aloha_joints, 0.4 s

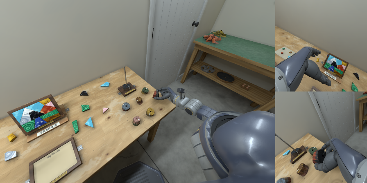R joints 106 66 -119 108 46 -6 84, 471 -307 880, 53 70 -47, 79 -61 -1, 32, tips 15 13 124, 15 75 125, 6 45 63, -10 43 56, -22 42 51. L joints 98 45 -32 130 62 -97 65, 361 421 1086, 66 -38 -64, -50 -87 0, 96, tips 15 12 123, 21 -106 124, 4 -106 125, -13 -107 122, -28 -104 102. Torso joints 536. Base. Head -21 48. Camera 105 -29 1396, 62 -24 -74, -36 -93 0
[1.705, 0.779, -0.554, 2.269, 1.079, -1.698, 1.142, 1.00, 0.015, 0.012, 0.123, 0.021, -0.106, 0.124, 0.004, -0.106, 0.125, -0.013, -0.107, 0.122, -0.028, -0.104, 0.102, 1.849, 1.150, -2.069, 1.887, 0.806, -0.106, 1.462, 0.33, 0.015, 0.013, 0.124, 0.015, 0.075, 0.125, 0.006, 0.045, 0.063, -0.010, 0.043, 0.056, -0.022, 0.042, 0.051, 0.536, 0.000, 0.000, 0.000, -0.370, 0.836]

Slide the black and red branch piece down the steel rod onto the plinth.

[1.706, 0.779, -0.554, 2.269, 1.080, -1.697, 1.141, 1.00, 0.015, 0.012, 0.123, 0.021, -0.106, 0.124, 0.004, -0.106, 0.125, -0.013, -0.107, 0.122, -0.028, -0.104, 0.102, 1.837, 1.115, -2.127, 1.811, 0.804, -0.007, 1.446, 0.17, 0.016, 0.035, 0.121, 0.017, 0.054, 0.120, 0.006, 0.045, 0.063, -0.010, 0.044, 0.055, -0.021, 0.041, 0.052, 0.536, 0.000, 0.000, 0.000, -0.370, 0.835]
